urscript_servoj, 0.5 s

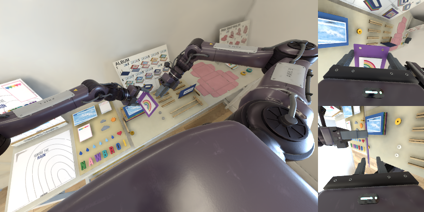R joints 90 77 -101 108 -56 34 123, 433 -229 228, -1 69 -73, 5 -72 -69, 32. L joints 84 16 -106 84 -29 12 -15, 500 -149 173, 2 -70 -71, 6 -71 70, 99. Torso joints 806. Base. Head -31 58. Camera 116 -38 702, 45 -27 -85, -51 -86 0
servoj([1.5789, 1.3517, -1.7706, 1.8777, -0.9730, 0.5929, 2.1502]) # right
rq_move(181) # right
servoj([1.4702, 0.2852, -1.8570, 1.4645, -0.5142, 0.2031, -0.2666]) # left
rq_move(26) # left
set_torso([0.806])
set_base([0.000, 0.000, 0.0000])
set_head([-0.5369, 1.0116])

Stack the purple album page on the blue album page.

servoj([1.7480, 1.3428, -1.9264, 1.7125, -1.3145, 0.5680, 1.4226]) # right
rq_move(88) # right
servoj([1.4846, 0.2525, -1.7987, 1.4771, -0.7897, -0.0367, 0.2665]) # left
rq_move(52) # left
set_torso([0.803])
set_base([0.000, 0.000, -0.0003])
